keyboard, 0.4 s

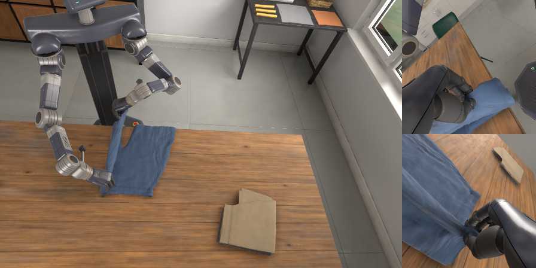R -319 1191 533, -1 100 1, 100 1 6, 0, tips 14 46 121, 21 58 125, 3 57 125, -12 52 122, -28 53 109. L -306 1124 914, -8 100 0, 100 8 3, 0, tips 17 -48 121, 21 -60 126, 4 -55 124, -13 -51 122, -28 -52 109. Base. Camera 2044, 9 81 58, 99 -12 0

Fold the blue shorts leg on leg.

B 12 27 0.0
